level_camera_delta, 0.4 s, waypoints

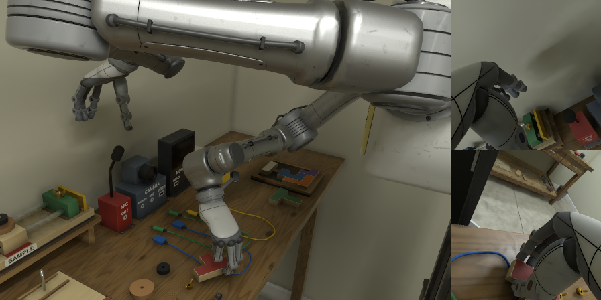R 36 587 703, 0 100 0, 46 0 -89, 24, tips 15 27 134, 26 66 135, 6 67 135, -11 47 60. L -250 292 821, 0 100 0, 91 0 -42, 104, tips 9 10 133, 25 -112 135, 6 -113 135, -11 -113 131. Base. Camera 621, 2 40 92, 100 -6 0

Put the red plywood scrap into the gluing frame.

R517449543500510500485t501521494i498488496m500490496r500500500 L500500499500500500500 B500500500
